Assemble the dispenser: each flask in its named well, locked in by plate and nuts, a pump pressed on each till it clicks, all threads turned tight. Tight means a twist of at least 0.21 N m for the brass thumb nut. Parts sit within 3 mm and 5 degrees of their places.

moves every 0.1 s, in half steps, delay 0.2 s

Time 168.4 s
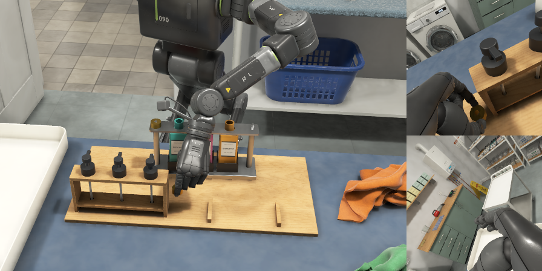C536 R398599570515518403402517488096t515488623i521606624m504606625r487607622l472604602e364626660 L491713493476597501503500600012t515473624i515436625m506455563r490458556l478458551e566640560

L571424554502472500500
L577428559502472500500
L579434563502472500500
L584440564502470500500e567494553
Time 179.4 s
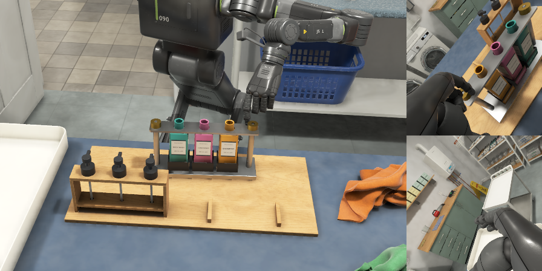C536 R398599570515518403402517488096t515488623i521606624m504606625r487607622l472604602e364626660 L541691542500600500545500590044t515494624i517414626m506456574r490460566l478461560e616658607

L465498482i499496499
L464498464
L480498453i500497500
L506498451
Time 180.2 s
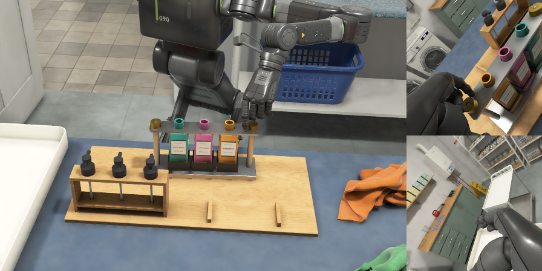C536 R399599570515518403402517488096t515488623i521606624m504606625r487607622l472604602e364626660 L539691532500600501544499590045t515494624i515412625m506456574r490460566l478461560e613652600

hold
hold
hold
hold
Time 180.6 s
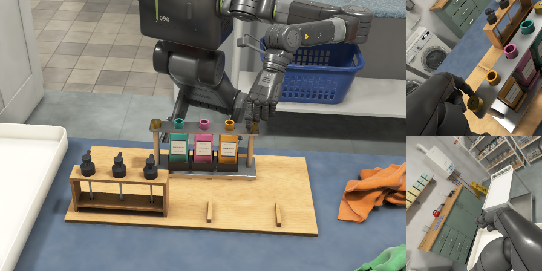C536 R399599570515518403402517488096t515488623i521606624m504606625r487607622l472604602e364626660 L540691531500600501544499590045t515494624i515412625m506456574r490460566l478461560e613652600

L496498501
hold
hold
hold
L505498511
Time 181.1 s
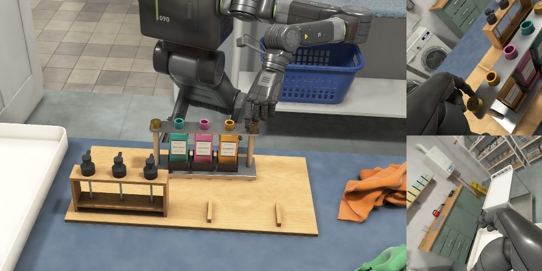C536 R399599570515518403402517488096t515488623i521606624m504606625r487607622l472604602e364626660 L539691531500600501544499590045t515494624i515412625m506456574r490460566l478461560e613651600

L510498524498498500500
L501498531
L489498532i500503500
L490498533i500509501
L498498533i500512501
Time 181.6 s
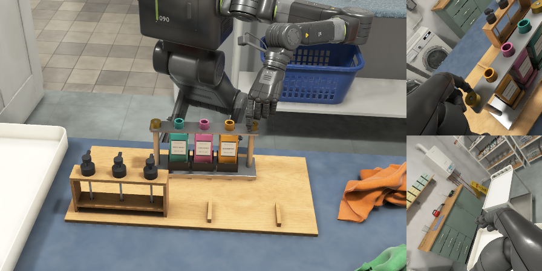C536 R399599570515518403402517488096t515488623i521606624m504606625r487607622l472604602e364626660 L540691535500600500543501590048t515494624i515405625m506456574r490460566l478461560e615654603

L509498527i500514501
L517498518i499513501
L524498504i499508500e504522517
L525498494i499499500
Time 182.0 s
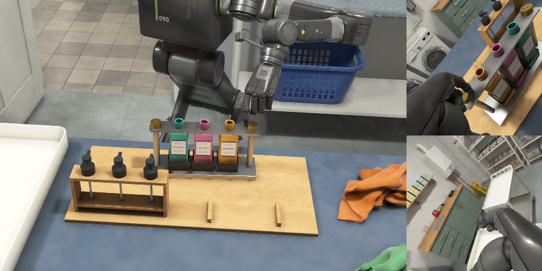C536 R398599570515518403402517488096t515488623i521606624m504606625r487607622l472604602e364626660 L539691540500600500544500590045t515494624i516412625m506456574r490460566l478461560e616655605

L524498482i500495500
L518498475i500494500
L509500471i499493500
L499500469i499490499
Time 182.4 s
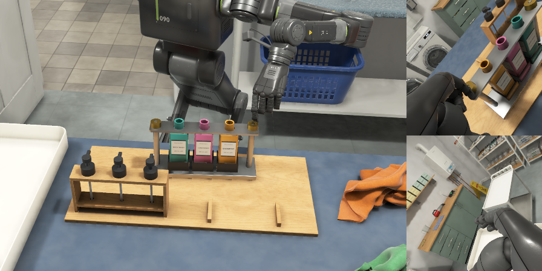C536 R399599570515518403402517488096t515488623i521606624m504606625r487607622l472604602e364626660 L545691540500600500544500590041t515494624i516419626m506456574r490460566l478461560e617659608

L487500472i499488499
L479500481i500488499
L471500493i501490499
L469498508i501495500
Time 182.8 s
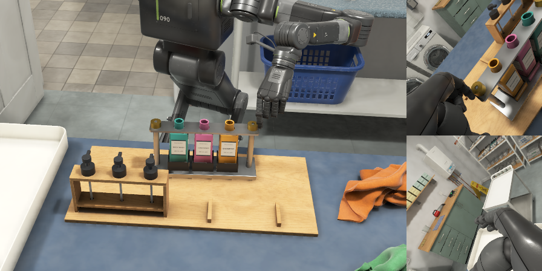C536 R399599570515518403402517488096t515488623i521606624m504606625r487607622l472604602e364626660 L546691535500600500543500590043t515494624i514416625m506456574r490460566l478461560e616657606

L472498521i502499500
L480498528i501503501
L491498529i501506501
L499498529i500509501
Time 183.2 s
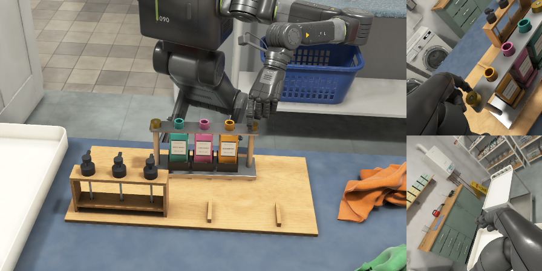C536 R398599570515518403402517488096t515488623i521606624m504606625r487607622l472604602e364626660 L540691535500600500544500590049t515494624i515404624m506456574r490460566l478461560e615654602

L507498527i500512502
L515498519i499514502
L524498506i499512501
L529500493i498507500
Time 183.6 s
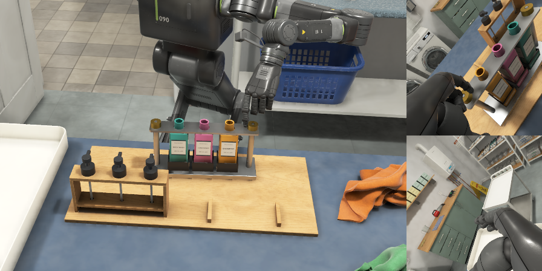C536 R398599570515518403402517488096t515488623i521606624m504606625r487607622l472604602e364626660 L539691540500600500544500590048t515494624i517406625m506456574r490460566l478461560e615656605

L528500481
L520498472i499497499
L509498469i499493499
L499498469i499490499
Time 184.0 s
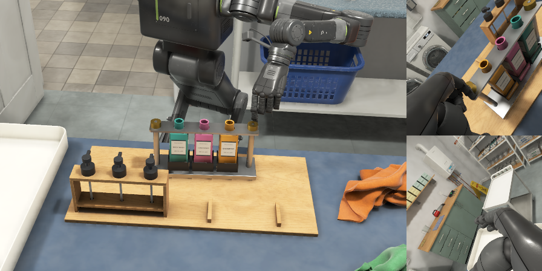C536 R399599570515518403402517488096t515488623i521606624m504606625r487607622l472604602e364626660 L545691539500600500544500590041t515494624i516421626m506456574r490460566l478461560e617658608

L489498474i499488500
L481500482i500487500
L472500495i501489500
L469498508
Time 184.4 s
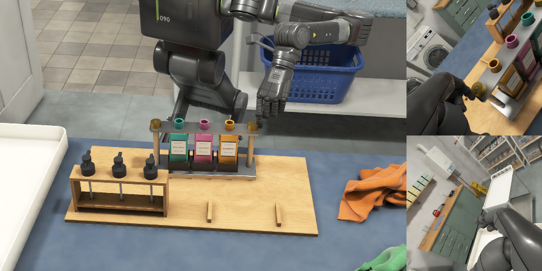C536 R399599570515518403402517488096t515488623i521606624m504606625r487607622l472604602e364626660 L546691535500600500543500590042t515494624i514417625m506456574r490460566l478461560e616656606

L472496519i502499500
L478498528i502503500
L489498530i501506501
L499498531i501509501
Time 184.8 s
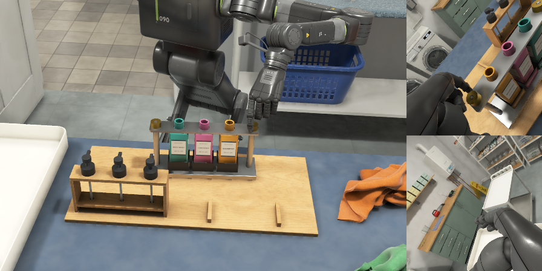C536 R398599570515518403402517488096t515488623i521606624m504606625r487607622l472604602e364626660 L541691535500600500543500590049t515494624i515404625m506456574r490460566l478461560e615654603

L508498525i500512501
L515498519i499513501
L524498506i498511501e505520519
L527498493i498507500e503520514
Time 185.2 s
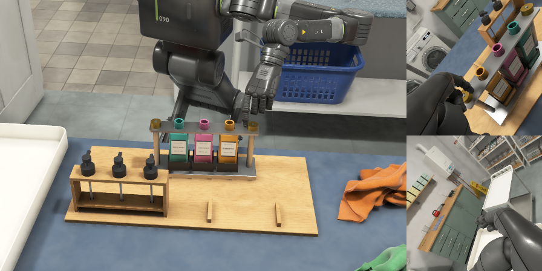C536 R398599570515518403402517488096t515488623i521606624m504606625r487607622l472604602e364626660 L539691540500600500544500590048t515494624i517406625m506456574r490460566l478461560e616656605

L528500481i498504500
L520500472i499499500
L509498471i499495500
L499498469i499492500
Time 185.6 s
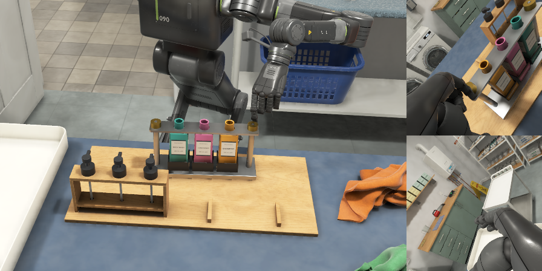C536 R399599570515518403402517488096t515488623i521606624m504606625r487607622l472604602e364626660 L544691540500600500544500590041t515494624i516420625m506456574r490460566l478461560e617659608

L489498474i499490500
L481500482i500488500
L474500494i500488499
L469498508i502491499
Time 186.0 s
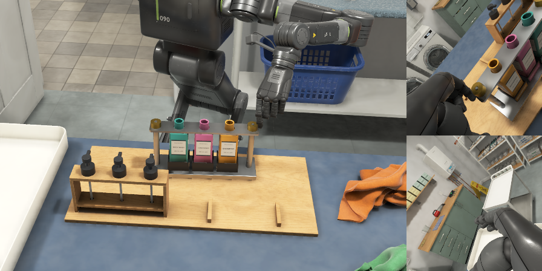C536 R399599570515518403402517488096t515488623i521606624m504606625r487607622l472604602e364626660 L546691535500600500543500590041t515494624i514420625m506456574r490460566l478461560e616657606

L468496520
L474496529i503501501
L485496532i503505501
L496498532i502509502
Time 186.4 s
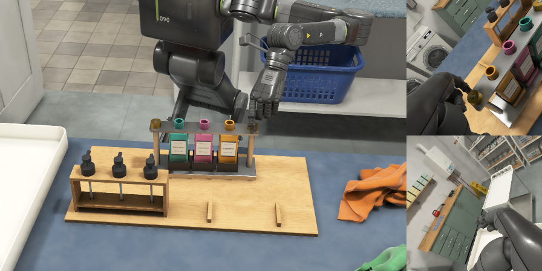C536 R399599570515518403402517488096t515488623i521606624m504606625r487607622l472604602e364626660 L541691534500600500543500590049t515494624i513404624m506456574r490460566l478461560e615654603

L492498525i500511501
L485500516i499512501
L481498488
L484500461i499501500
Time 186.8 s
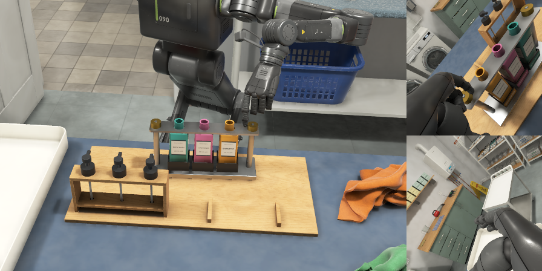C536 R398599570515518403402517488096t515488623i521606624m504606625r487607622l472604602e364626660 L539691540500600500544500590047t515494624i517409625m506456574r490460566l478461560e615655604

L504498450i499498500
L522498455i499498500
L520498474
hold
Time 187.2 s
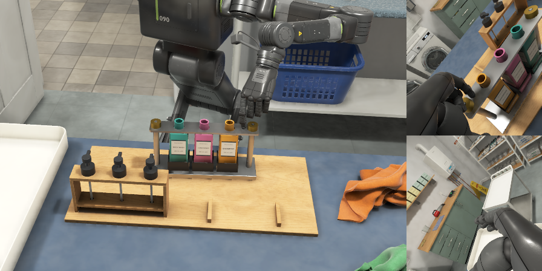C536 R399599570515518403402517488096t515488623i521606624m504606625r487607622l472604602e364626660 L537691535500600500544500590044t515494624i515414625m506456574r490460566l478461560e613652599

hold
L499496502500500498500
hold
L498498500
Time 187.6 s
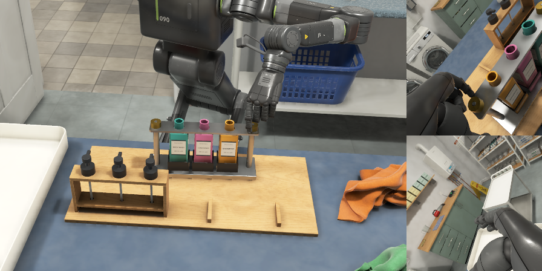C536 R399599570515518403402517488096t515488623i521606624m504606625r487607622l472604602e364626660 L540691531500600500544500590045t515494624i515413625m506456574r490460566l478461560e613652600

L496498493t500494500i500506500
L491498480t500488500i500511500
L488498476500486500500t500488500i500512500
L492500485500458500500t500490500i500510500
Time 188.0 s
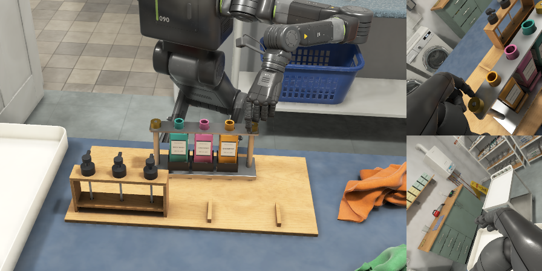C536 R399599570515518403402517488096t515488623i521606624m504606625r487607622l472604602e364626660 L540691531500600500544500590043t515493624i515414625m506456574r490460566l478461560e613651599

L498498499500438500500t500498500i500505500e481474474
L499496502500428500500t500499500i500503500
L499496502498444500500t500498500
L498500500498470500500t500498500i500504500
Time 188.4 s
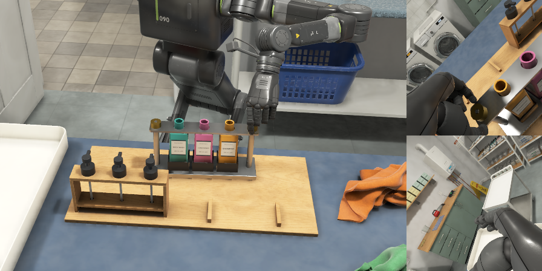C536 R399599570515518403402517488096t515488623i521606624m504606625r487607622l472604602e364626660 L538691528500600501520499598024t515481624i515427625m506456574r490460566l478461560e610647594

L498498500t501489498i502513497m500500498r500500498l501499498
Lt500499500i500502500m500500501r500499500l501500500
Li500496500m500500501r500500501
Lt499501501i499495501r500500501l500500501
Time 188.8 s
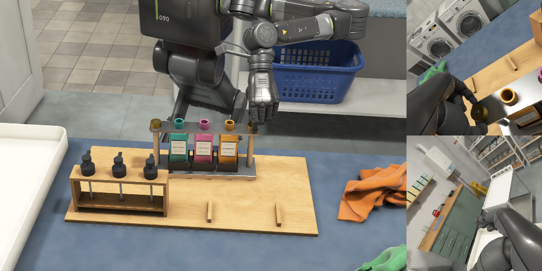C536 R399599570515518403402517488096t515488623i521606624m504606625r487607622l472604602e364626660 L538691527500600500494500600015t516475623i516434624m506456573r490460565l479461559e607644590

L499498504t499497500
Lt500495500i500499500
Lt500495500i500499500
L500498502502500500500t500496500
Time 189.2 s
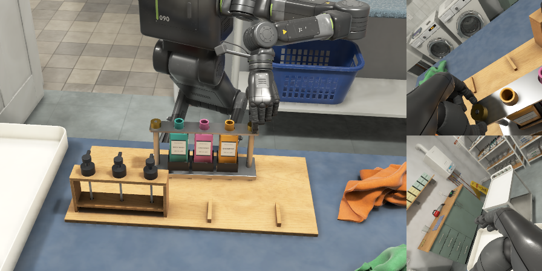C536 R399599570515518403402517488096t515488623i521606624m504606625r487607622l472604602e364626660 L538691528500600500495500600019t515476624i515429625m506456574r490460566l479461560e607644590

Lt500496500
Lt500496500
L498498500t500495499i500506499
L498498500500502498500t502480493i502521494m500500497r500500498l500500498
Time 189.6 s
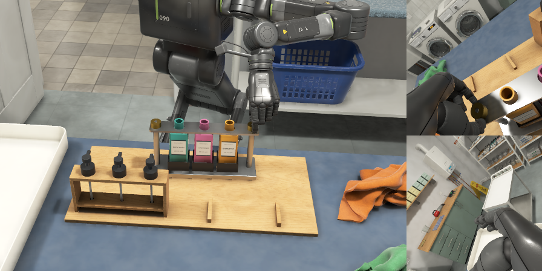C536 R399599570515518403402517488096t515488623i521606624m504606625r487607622l472604602e364626660 L538691528500600501495499600014t515471624i515428625m506456574r490460566l479461560e607644590

L500498498500514498500t504468486i505533488r500500497l501500497
L500498498498528500500t504465483i505533485m500500497r500500497
L500496498498536500500t504464483i507533485m500500497r500500497l501499497
L500498500500540500500i506532485m500500497r500500497
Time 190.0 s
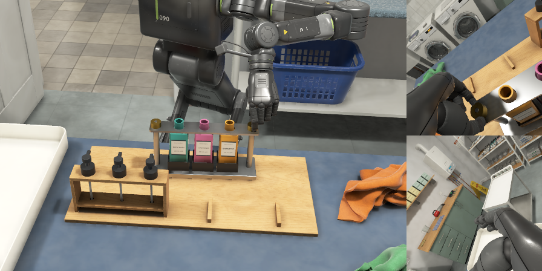C536 R399599570515518403402517488096t515488623i521606624m504606625r487607622l472604602e364626660 L538691528501600500504500600009t516469624i515434624m507456571r490460563l479461557e608645592

L498498499500540500500m500500497l500500498
L498498499500538502500i506533485m500500497r500500497l500500498
L498498499500538500500
L498498499500540500500t502464482m500500497r500499497l500499498
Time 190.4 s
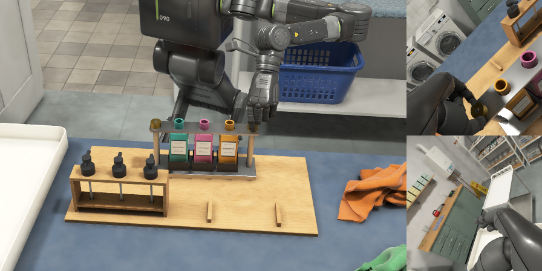C536 R399599570515518403402517488096t515488623i521606624m504606625r487607622l472604602e364626660 L539691528501600500528500596009t517469624i516434624m507456568r490460561l479460555e610648595

L496498499500540500500
L496498499500536500500m500500497r500499498l500499498
L496496499498528500500
L496496499499520502500
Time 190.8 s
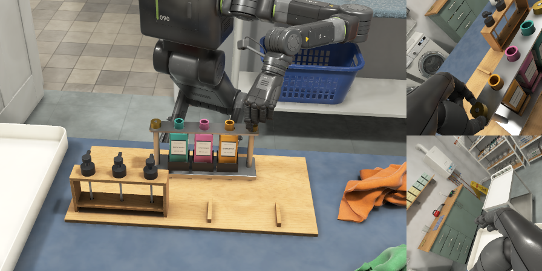C536 R399599570515518403402517488096t515488623i521606624m504606625r487607622l472604602e364626660 L539691528501600500552499585009t518469624i516434624m507456565r490459558l479459553e612649597

L496498501500516502500t499464483m500499499r499499499l500499499
L494498501500514500500
L494498500500514500500
L494498501500514500500
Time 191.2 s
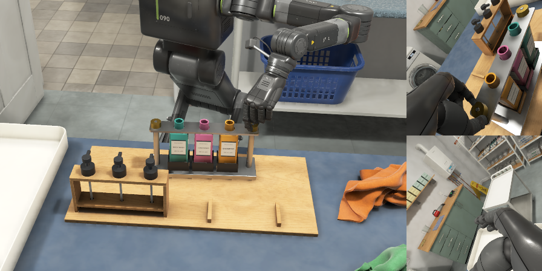C536 R399599570515518403402517488096t515488623i521606624m504606625r487607622l472604602e364626660 L539691528500600500563500577009t519468624i515434624m507456563r490458556l478458551e612650598

L494498501500514500500
L494498501500514500500
L492498502500514500500t497465483r500499500
L491496504502514500500
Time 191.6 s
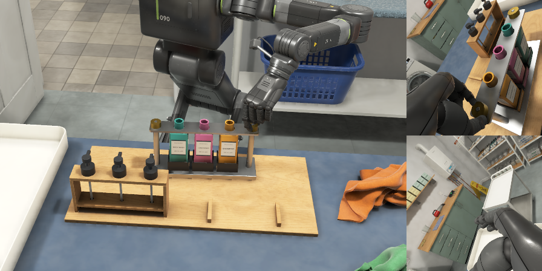C536 R399599570515518403402517488096t515488623i521606624m504606625r487607622l472604602e364626660 L539691527501600499570500572008t517468624i515434624m507455563r490458556l478458551e612650598

L491496506502514500500
L491496506500516500500t505467484
L491496506500524500500
L491496506502532500500
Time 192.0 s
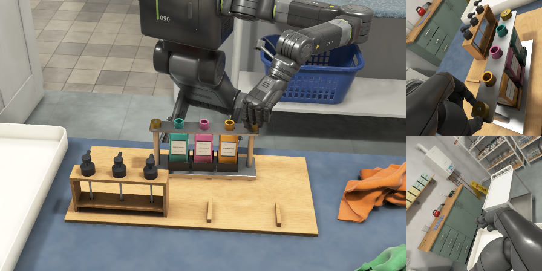C536 R399599570515518403402517488096t515488623i521606624m504606625r487607622l472604602e364626660 L539691527501600499576500565006t512466623i515435624m507455563r490457556l478458551e612649597

L491496506502528501500
L491496506502522501500
L490496509500516500500
L497496503500496500500
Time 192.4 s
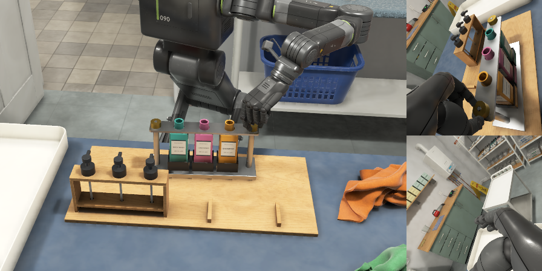C536 R399599569515518403402517488096t515488623i521606624m504606625r487607622l472604602e363626660 L539691526500600499586500551007t514467623i515435624m507455563r490457556l478458551e611649596

L497496505500490500500
L497496505
hold
hold
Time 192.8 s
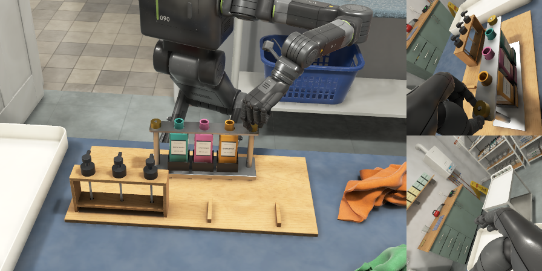C536 R399599570515518403402517488096t515488623i521606624m504606625r487607622l472604602e363626661 L539691526501600499585500552006t515467623i515435624m507455563r490457556l478458551e611649596

L490496509502514500500
L487496514502524501500
L487496514502520501500
hold
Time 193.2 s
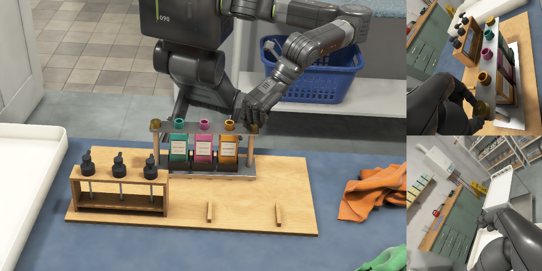C536 R399599569515518403402517488096t515488623i521606624m504606625r487607622l472604602e364626660 L539691526500600499589500546007t515467623i515435624m507455563r490457556l478458551e610648595

hold
L489496513502510500500
L488496511502516500500
L488496511502514500500
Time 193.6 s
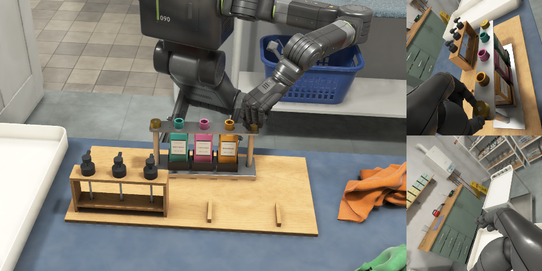C536 R399599569515518403402517488096t515488623i521606624m504606625r487607622l472604602e363626661 L539691526500600499590500543007t515467624i515435624m507455563r490457556l478458551e610648595

hold
hold
Lt507481490i504521489
Lt508484492
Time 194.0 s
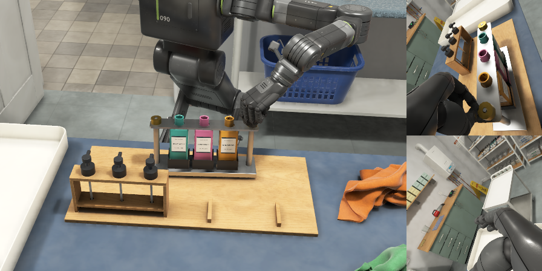C536 R398599569514518403402517489096t515488623i521606624m504606625r487607622l472604602e363626661 L537690527500600499593500536000t510448616i518448620m507455563r490457556l478458551e609648593

Lt505516508i497486505m500501512r500502510l501503509
L502500510502502500500t506512508
L500500510502516500500t506509506r500502508
L499502511502530500500t507505505
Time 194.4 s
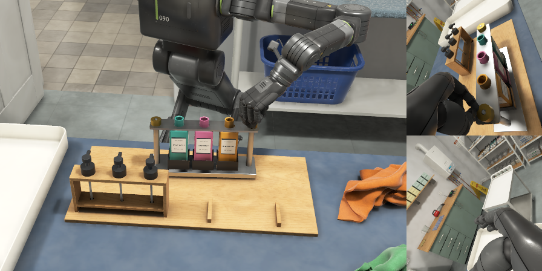C536 R399599569515518403402517488096t515488623i521606624m504606625r487607622l472604602e364626660 L538690526500600499593501536000t508453620i516439624m507457572r490459564l479461557e609648593

L499504511502536500500t508499501i501509498m499500500
L499506511504536499500t510485494i504524492m500500497r500500497l500500498
L499506513503524497500t513472484i507535483l501500497
Lt513471483i507534482m500500497r500500497
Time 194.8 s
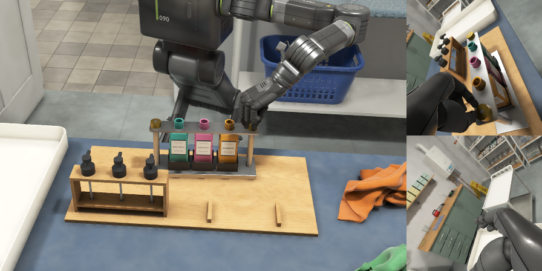C536 R399599569515518403402517488096t515488623i521606624m504606625r487607622l472604602e364626660 L538690526499600498599501515000t506452621i515439625m506456574r490460565l479461559e607646590

Lt510478487m500500497r500500497l501499497
Lt508481488i506529484m500500497r500500497
L503498503500500500500t509481488m500500497r500500497l500500498
Lm500500497r500499497l500500498
